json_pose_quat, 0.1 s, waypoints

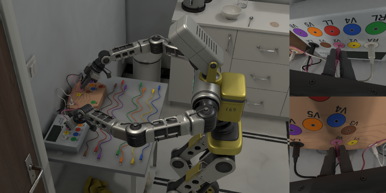R 708 -165 79, 58 29 -76, -45 89 0, 11. L 689 140 80, 56 -31 -77, 47 88 -1, 10. Base. Camera 135 1433 1436, 11 -75 -65, -99 -15 1
{"right": {"position": [0.708, -0.165, 0.079], "rotation": [0.338, -0.218, 0.912, 0.080], "gripper": 0.011}, "left": {"position": [0.689, 0.140, 0.080], "rotation": [0.331, 0.228, 0.912, -0.086], "gripper": 0.010}, "base": [0.000, 0.000, 0.000]}

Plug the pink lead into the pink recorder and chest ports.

{"right": {"position": [0.706, -0.166, 0.061], "rotation": [0.329, -0.220, 0.915, 0.076], "gripper": 0.000}, "left": {"position": [0.687, 0.142, 0.062], "rotation": [0.326, 0.229, 0.913, -0.086], "gripper": 0.000}}
